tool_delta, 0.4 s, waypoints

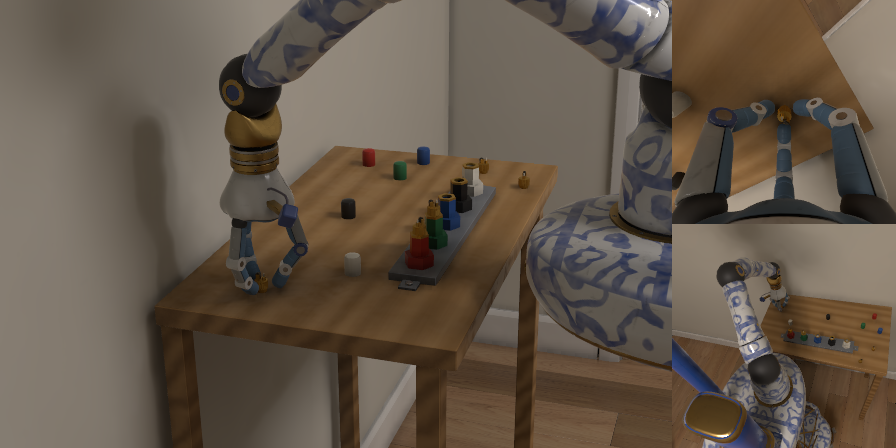R -113 605 1288, 0 100 0, -100 0 3, 26, tips 0 -21 146, 18 10 146, -18 11 147. Base. Camera 625, -1 38 92, 100 3 0

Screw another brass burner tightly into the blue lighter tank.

R500500500500500500490t500507498i493497497m507495497 B500500500
